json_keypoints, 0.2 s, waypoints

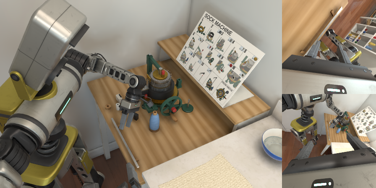R 356 -239 469, -34 81 -48, 66 57 49, 110. L 239 215 113, -13 -59 -80, -22 -77 60, 56. Base. Camera 503 -518 1061, -18 70 -69, 97 25 0
{"right": {"points": [397.0, -336.0, 526.4, 313.3, -275.9, 436.9, 399.4, -202.0, 500.4]}, "left": {"points": [254.1, 285.0, 209.3, 230.3, 185.5, 136.0, 246.9, 244.0, 90.5]}, "base": [0.0, 0.0, 0.000]}

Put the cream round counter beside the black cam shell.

{"right": {"points": [396.9, -336.0, 526.1, 313.3, -276.0, 436.6, 399.3, -202.1, 500.1]}, "left": {"points": [224.8, 336.0, 200.5, 219.8, 236.6, 123.5, 220.2, 299.0, 80.3]}}
